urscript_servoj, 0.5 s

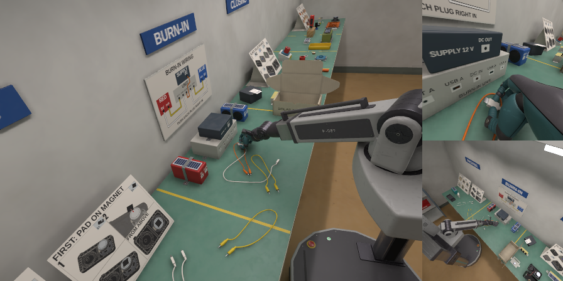R joints 34 64 49 -10 -16 59, 589 -341 10, 52 15 -84, 29 -96 1, 0, tips 16 36 103, 18 60 105, 7 32 69, -8 29 63, -17 31 56. Torso joints 702. Base. Camera 373 633 785, 29 -76 -58, -96 -25 -15
servoj([0.5986, 1.1172, 0.049, -0.1781, -0.2854, 1.0246])
rq_move(255)
set_thumb([0.016, 0.036, 0.103])
set_index([0.018, 0.060, 0.105])
set_middle([0.007, 0.032, 0.069])
set_ring([-0.008, 0.029, 0.063])
set_little([-0.017, 0.031, 0.056])
set_torso([0.702])
set_base([0.000, 0.000, 0.0000])

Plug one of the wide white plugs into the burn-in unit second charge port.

servoj([0.5991, 1.1139, 0.050, -0.1781, -0.2827, 1.0261])
rq_move(254)
set_thumb([0.019, 0.047, 0.098])
set_index([0.022, 0.047, 0.097])
set_middle([0.007, 0.033, 0.070])
set_ring([-0.009, 0.029, 0.062])
set_little([-0.016, 0.031, 0.056])
